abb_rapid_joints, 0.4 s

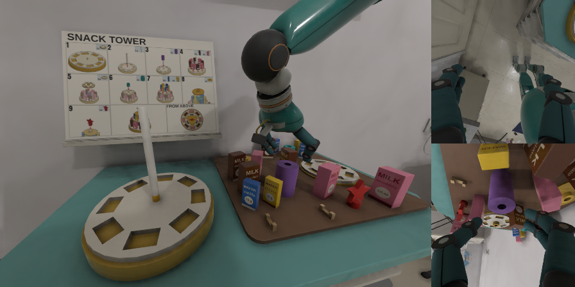R joints 117 79 -123 129 75 -87 67, 360 -399 132, 3 -57 -82, 100 7 -1, 70, tips 0 -44 146, 12 43 147, -12 44 146. L joints 93 102 -52 126 -60 101 -38, 312 325 322, 0 0 -100, 0 -100 0, 126, tips 0 75 145, 12 -74 147, -12 -74 147. Torso joints 470. Base. Head -35 18. Camera 184 -54 265, 78 -54 -31, -57 -82 0
T_ROB_R: MoveAbsJ [116.7,78.9,-123.4,129.0,75.5,-86.8,67.5], vmax, fine, tool0;
T_ROB_R: g_MoveTo 70.5;
T_ROB_R: Set_thumb [0.0,-44.4,145.6];
T_ROB_R: Set_index [11.5,42.9,146.9];
T_ROB_R: Set_middle [-11.5,43.5,146.5];
T_ROB_L: MoveAbsJ [92.7,102.5,-51.8,126.2,-60.5,101.1,-38.4], vmax, fine, tool0;
T_ROB_L: g_MoveTo 126.1;
T_ROB_L: Set_thumb [0.0,75.1,145.4];
T_ROB_L: Set_index [11.5,-74.1,146.5];
T_ROB_L: Set_middle [-11.5,-74.1,146.5];
Set_torso [470.1];
Set_base [0.0,0.0,0.0];
Set_head [-34.8,18.0];

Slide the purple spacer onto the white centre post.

T_ROB_R: MoveAbsJ [115.4,79.8,-122.4,129.2,74.3,-87.1,67.4], vmax, fine, tool0;
T_ROB_R: g_MoveTo 70.9;
T_ROB_R: Set_thumb [0.0,-44.6,145.6];
T_ROB_R: Set_index [11.5,42.6,146.8];
T_ROB_R: Set_middle [-11.5,43.9,146.5];
T_ROB_L: MoveAbsJ [93.0,102.6,-51.5,126.2,-60.2,101.3,-38.3], vmax, fine, tool0;
Set_torso [469.0];
Set_base [-0.1,0.0,0.0];
Set_head [-34.7,18.0];
